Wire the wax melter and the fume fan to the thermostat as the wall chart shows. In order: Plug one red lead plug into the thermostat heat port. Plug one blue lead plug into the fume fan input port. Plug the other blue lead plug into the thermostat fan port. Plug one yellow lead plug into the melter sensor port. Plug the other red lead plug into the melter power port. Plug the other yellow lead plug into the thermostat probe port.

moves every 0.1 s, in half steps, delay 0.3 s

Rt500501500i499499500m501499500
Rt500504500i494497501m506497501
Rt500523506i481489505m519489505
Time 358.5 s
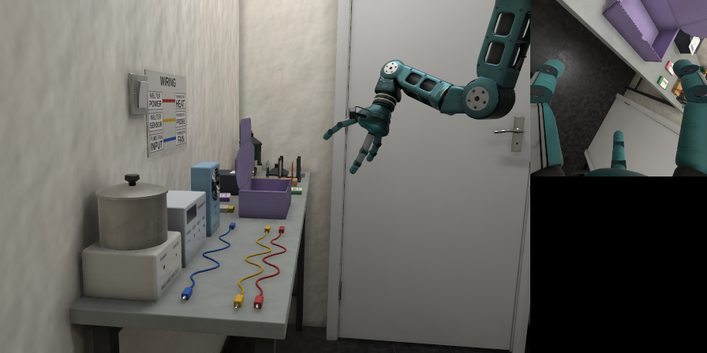C510 R558536558455582537507462592148t500416653i573542653m427542653e623498502

Rt500528507i481489505m519489505
Rt500528505i481489503m519489503
Rt500532500i481489501m519489501
Rt500535495i481489500m519489500
Rt500535491i481489499m519489499
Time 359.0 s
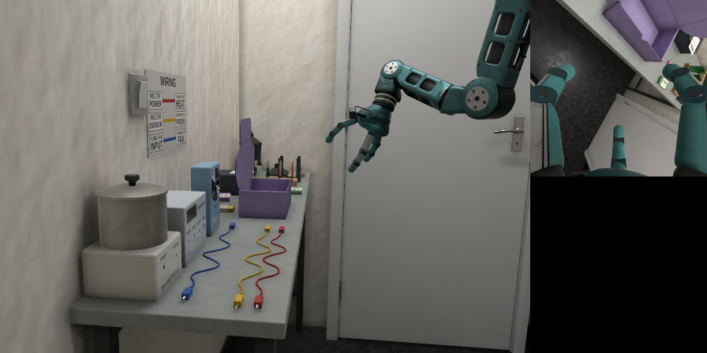C510 R558536558455582537507462592118t500434657i559534656m441534656e623498502

Rt500533487i481489497m519489497
Rt500530482i485491496m515491496
Rt500528480i489493496m511493496
Rt500523479
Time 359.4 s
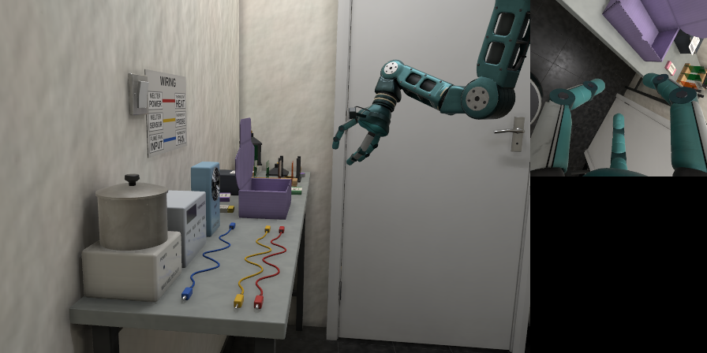C510 R558536558455582537507462592050t500480653i534520657m466520657e623498502

Rt500518483
Rt500515484
R498502488504496497500t500513482
R495506471507492493500
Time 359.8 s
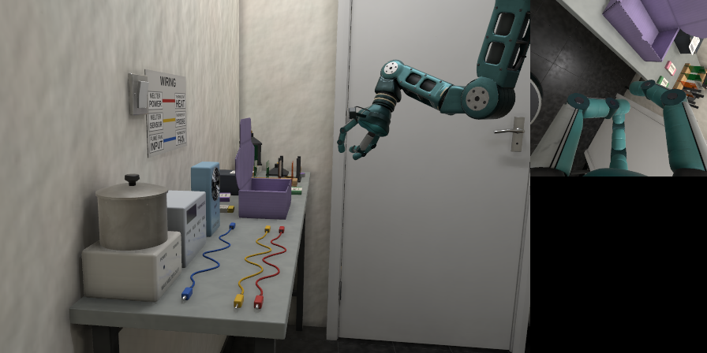C510 R558536558455582537507462592025t500514629i521512653m479512653e623498502

R490510445512486486500t500504492
R486514423518478478500t500500496
R488512405526472475500t500499496
R497506397532468474500t500500496
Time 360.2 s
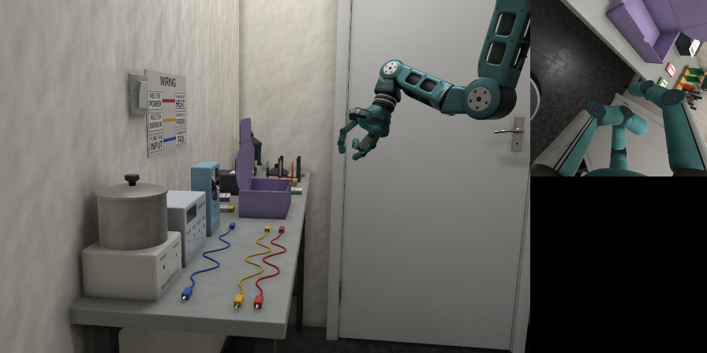C510 R558537555457582538502459591035t500529610i521512653m479512653e623499498

R504500400536468477500t500500496
R510492413536470483500t500500497
R512486433530474488500
R510486455523482492500
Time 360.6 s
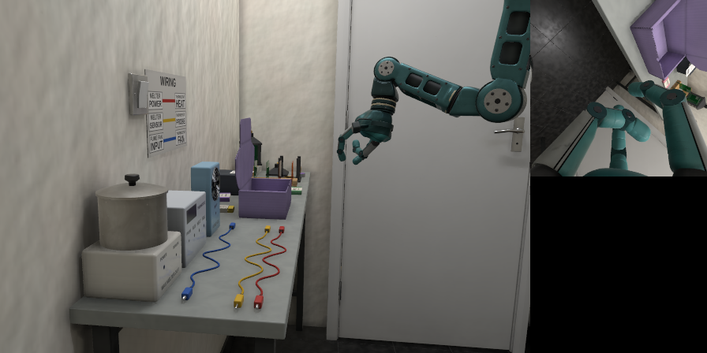C510 R556539535463581546475444579034t500529605i521512653m479512653e629500490

R506492477513490495500t500500501
R502498491
R500500498500498500500t500501502
hold
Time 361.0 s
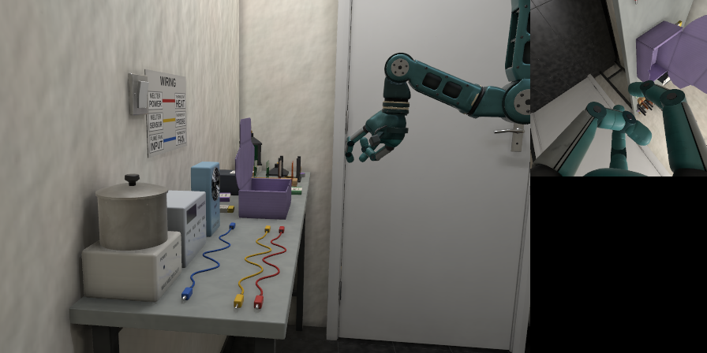C510 R558536523461573556459432561034t500529603i521512653m479512653e635500487

Rt500501502
R500504500
R500516500e500516500
R500532500e500534500
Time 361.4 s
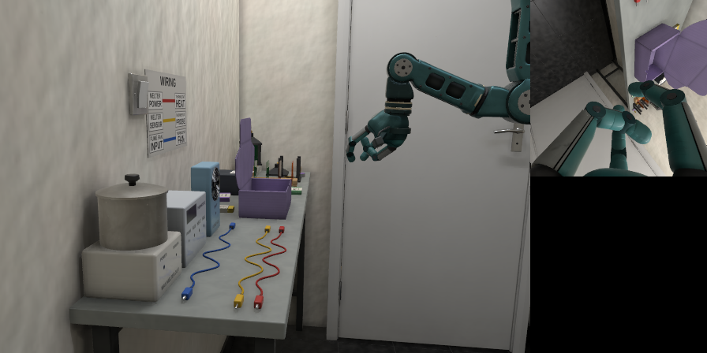C510 R558536522461573556458432560035t500529605i521512653m479512653e635500487

R500546500e500546500
R498554500e502546500
R500554500e502544500
R500548500e502542500
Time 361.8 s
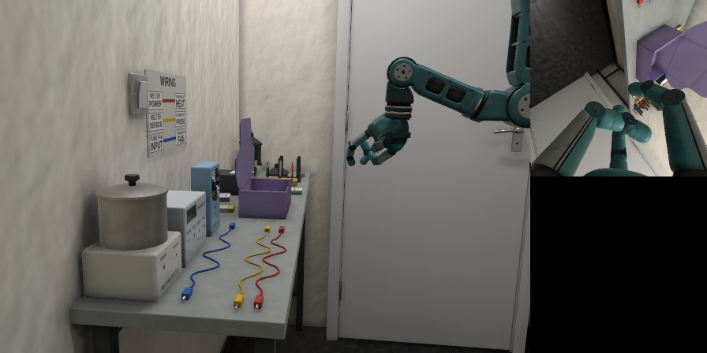C510 R558541522461573556458432560035t500530606i521512653m479512653e635505487

R500542500e502542500
R500540500e500542500
R500538500e500542500
R500540500e500542500
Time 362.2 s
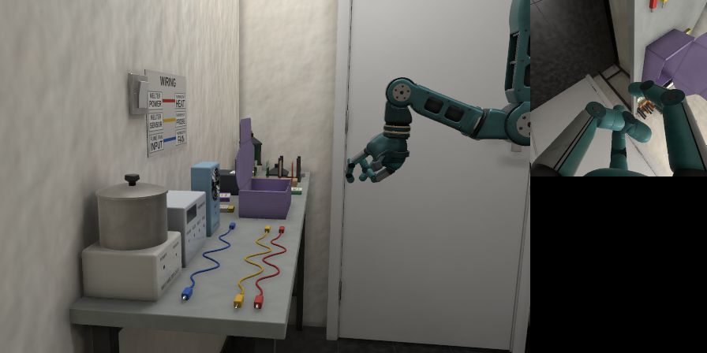C510 R558552522461573556458432560035t500530606i521512653m479512653e635514487

R500540500e500542500
R500534500e498542500
R500520500e496534501
hold
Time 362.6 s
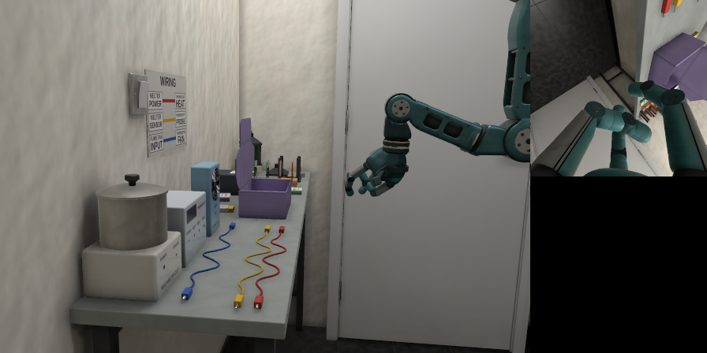C510 R558559522461573556458432560035t500530606i521512653m479512653e635521487

hold
hold
hold
hold
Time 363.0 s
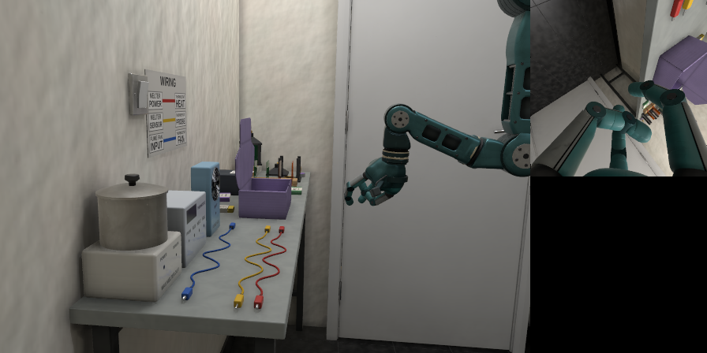C510 R558563522461573556458432560035t500530606i521512653m479512653e635527487

B504500500
B515500500
B531500500
B545500500
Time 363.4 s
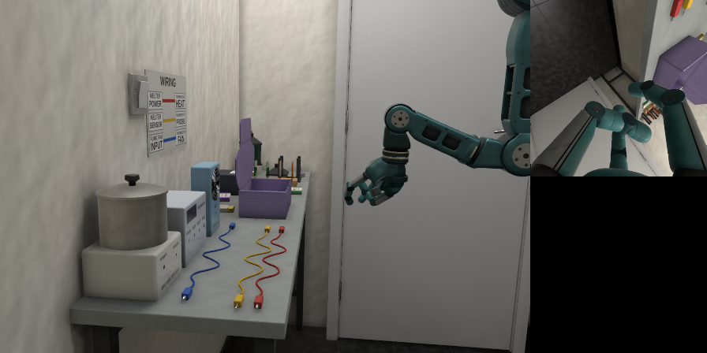C510 R558563522461573556458432560035t500530606i521512653m479512653e635527487

B555500500
B558500501
B555500501
B547500501
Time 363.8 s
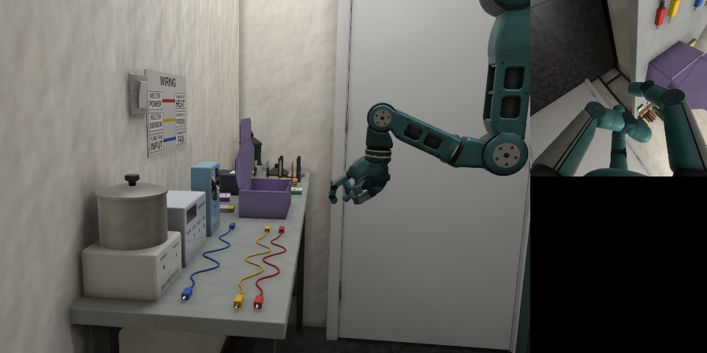C510 R541563524461573556458432560035t500530606i521512653m479512653e618527489

B534500500
B518500500
hold
hold
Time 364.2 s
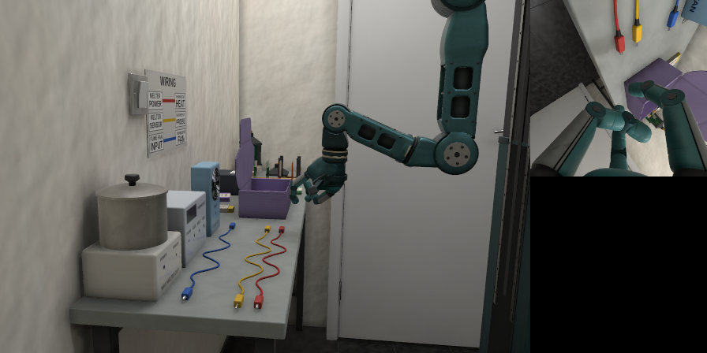C510 R521564527461573556458432560035t500530606i521512653m479512653e598527492

hold
hold
hold
hold
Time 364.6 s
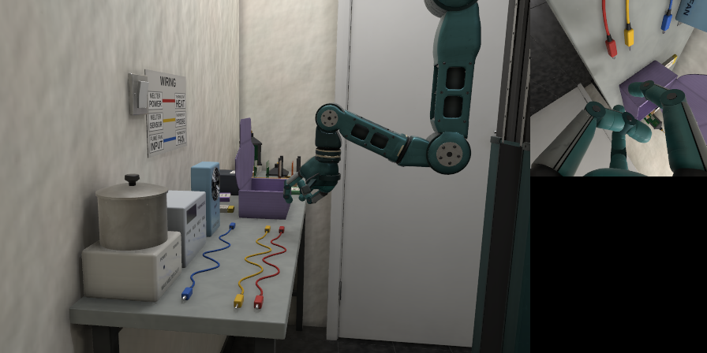C510 R521563527461573556458432560035t500530606i521512653m479512653e597527492

hold
hold
hold
hold
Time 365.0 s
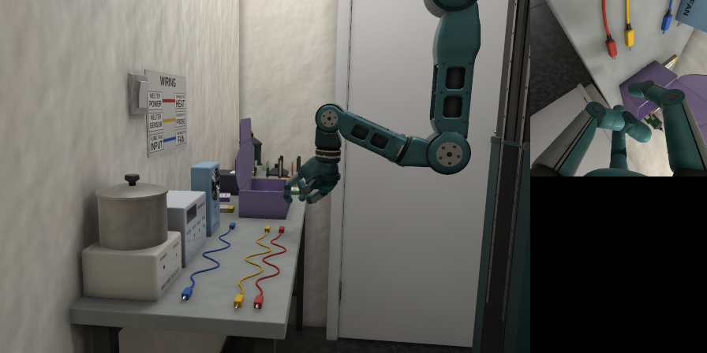C510 R520564527461573556458432560035t500530606i521512653m479512653e597527492

R491508496500510500500
R482516489500522500500
R472526481500536500500
R465532476500546500500
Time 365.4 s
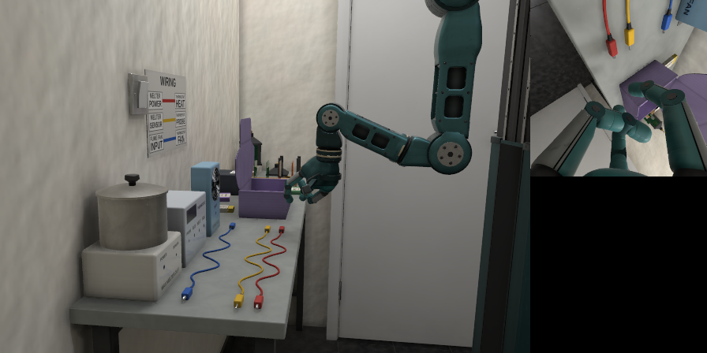C510 R520564526462573557459432561035t500530606i521512653m479512653e597527492

R465534474500550500500
R465532476500546500500
R472526481500536500500
R481518487498526500500
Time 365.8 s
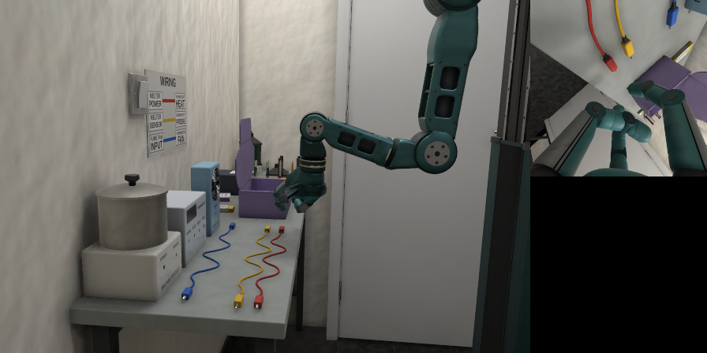C510 R514570522481573566479431570035t500530606i521512653m479512653e586527493

hold
R500502498
R502500500500500500500
hold
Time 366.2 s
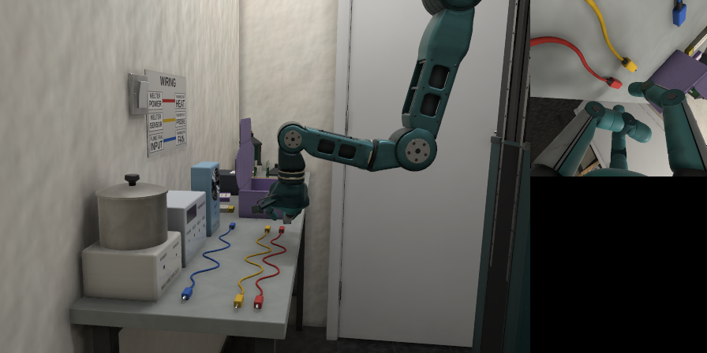C510 R510574519494573568493431573035t500530606i521512653m479512653e577526492

hold
R498510502
R501520504
R501524504
